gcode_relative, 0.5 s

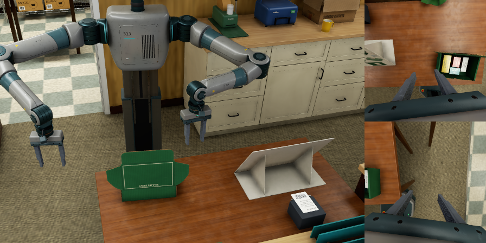R 545 -421 207, 0 0 -100, -6 -100 0, 84. L 545 216 283, -1 0 -100, 25 -97 -1, 61. Base. Camera 1879 -45 1339, -81 12 -58, 14 99 2

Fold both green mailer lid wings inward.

T1 G91 G1 X0.4 Y0.3 Z-46.3
T2 G91 G1 X-0.2 Y0.3 Z-47.3
